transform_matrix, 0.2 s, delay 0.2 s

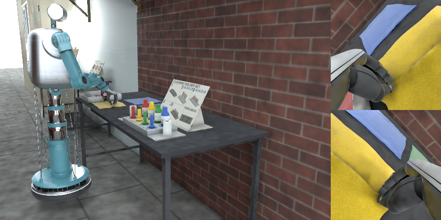R 427 -95 30, 0 0 -100, 100 -4 0, 0, tips 15 41 122, 19 57 125, 5 55 124. L 436 102 29, 0 0 -100, -100 5 0, 0, tips 17 -44 122, 21 -58 125, 4 -55 123. Base. Camera -392 -2442 532, 48 85 -22, 87 -49 0
right matrix: 0.040 0.999 -0.003 0.427 0.999 -0.040 0.003 -0.095 0.002 -0.003 -1.000 0.030; gripper: 0.000; thumb: 0.015 0.041 0.122; index: 0.019 0.057 0.125; middle: 0.005 0.055 0.124
left matrix: -0.047 -0.999 0.000 0.436 -0.999 0.047 0.000 0.102 0.000 0.000 -1.000 0.029; gripper: 0.000; thumb: 0.017 -0.044 0.122; index: 0.021 -0.058 0.125; middle: 0.004 -0.055 0.123
base: 0.000 0.000 0.000

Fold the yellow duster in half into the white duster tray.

right matrix: 0.044 0.999 -0.006 0.427 0.999 -0.044 -0.003 -0.096 -0.003 -0.006 -1.000 0.063; thumb: 0.018 0.060 0.114; index: 0.020 0.040 0.118; middle: 0.005 0.051 0.122
left matrix: -0.046 -0.999 -0.001 0.436 -0.999 0.046 0.000 0.103 0.000 0.001 -1.000 0.064; thumb: 0.018 -0.062 0.114; index: 0.020 -0.041 0.118; middle: 0.004 -0.050 0.121
